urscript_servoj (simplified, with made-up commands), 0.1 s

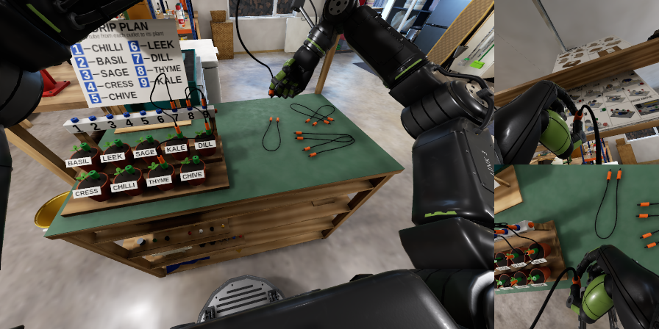R joints 100 42 -74 66 116 -96 83, 537 -177 283, -36 82 -44, 53 -20 -82, 2, tips 18 34 106, 20 57 109, 6 45 63, -10 43 56, -22 42 51. L joints 119 3 -79 72 7 -64 95, 611 -95 606, 94 -28 -20, -26 -19 -95, 2, tips 18 -34 107, 18 -57 108, 7 -45 63, -10 -43 56, -22 -42 51. Torso joints 377. Base. Camera 101 -19 494, 65 -14 -74, -21 -98 0
right: servoj([1.7494, 0.7324, -1.2985, 1.1555, 2.0258, -1.6715, 1.4459])
right: rq_move(249)
right: set_thumb([0.018, 0.034, 0.106])
right: set_index([0.020, 0.057, 0.109])
right: set_middle([0.006, 0.045, 0.063])
right: set_ring([-0.010, 0.043, 0.056])
right: set_little([-0.022, 0.042, 0.051])
left: servoj([2.0704, 0.0564, -1.3774, 1.2597, 0.1184, -1.1113, 1.6617])
left: rq_move(250)
left: set_thumb([0.018, -0.034, 0.107])
left: set_index([0.018, -0.057, 0.108])
left: set_middle([0.007, -0.045, 0.063])
left: set_ring([-0.010, -0.043, 0.056])
left: set_little([-0.022, -0.042, 0.051])
set_torso([0.377])
set_base([0.000, 0.000, 0.0000])

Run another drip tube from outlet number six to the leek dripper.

right: servoj([1.8246, 0.7363, -1.3086, 1.1553, 1.9646, -1.6805, 1.4756])
right: rq_move(255)
right: set_thumb([0.018, 0.040, 0.103])
right: set_index([0.021, 0.048, 0.104])
right: set_ring([-0.010, 0.042, 0.056])
right: set_little([-0.021, 0.041, 0.051])
left: servoj([2.0382, 0.0580, -1.3404, 1.3019, 0.2101, -1.2229, 1.6916])
left: rq_move(255)
left: set_thumb([0.019, -0.044, 0.101])
left: set_index([0.020, -0.048, 0.104])
left: set_ring([-0.011, -0.043, 0.056])
left: set_little([-0.022, -0.042, 0.050])
set_torso([0.376])
